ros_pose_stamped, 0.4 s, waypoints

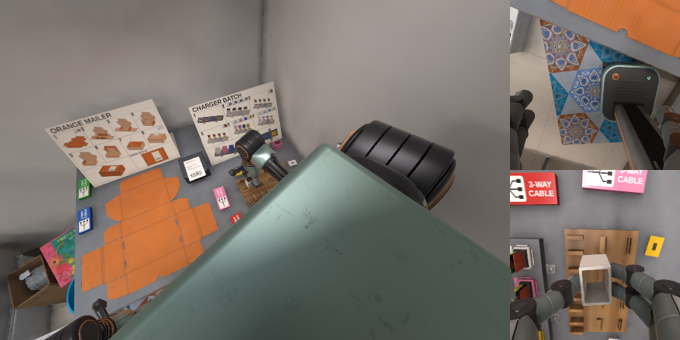R 362 -277 137, 1 0 -100, 97 -24 1, 24, tips 0 -20 145, 12 21 146, -12 21 146. L 251 269 141, 0 0 -100, 0 -100 0, 126, tips 0 75 145, 12 -74 147, -12 -74 147. Base. Camera 99 -47 817, 36 -35 -87, -69 -72 0
right_pose: {position: {x: 0.3618, y: -0.2768, z: 0.1369}, orientation: {x: 0.788, y: 0.615, z: 0.004, w: 0.002}}
right_gripper: {position: 0.0238}
right_thumb: {thumb_x: 0.0000, thumb_y: -0.0200, thumb_z: 0.1446}
right_index: {index_x: 0.0115, index_y: 0.0209, index_z: 0.1463}
right_middle: {middle_x: -0.0115, middle_y: 0.0209, middle_z: 0.1464}
left_pose: {position: {x: 0.2505, y: 0.2689, z: 0.1409}, orientation: {x: -1.000, y: 0.000, z: 0.001, w: 0.001}}
left_gripper: {position: 0.1261}
left_thumb: {thumb_x: 0.0000, thumb_y: 0.0751, thumb_z: 0.1454}
left_index: {index_x: 0.0115, index_y: -0.0741, index_z: 0.1465}
left_middle: {middle_x: -0.0115, middle_y: -0.0741, middle_z: 0.1465}
base: {forward: 0.0000, left: 0.0000, turn_left: 0.000}

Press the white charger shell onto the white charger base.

right_pose: {position: {x: 0.2332, y: -0.2421, z: 0.1259}, orientation: {x: 0.815, y: 0.580, z: 0.004, w: 0.001}}
right_gripper: {position: 0.0086}
right_thumb: {thumb_x: 0.0000, thumb_y: 0.0010, thumb_z: 0.1356}
right_index: {index_x: 0.0115, index_y: 0.0019, index_z: 0.1393}
right_middle: {middle_x: -0.0115, middle_y: 0.0019, middle_z: 0.1394}
left_pose: {position: {x: 0.2505, y: 0.2689, z: 0.1409}, orientation: {x: -1.000, y: 0.000, z: 0.002, w: 0.001}}
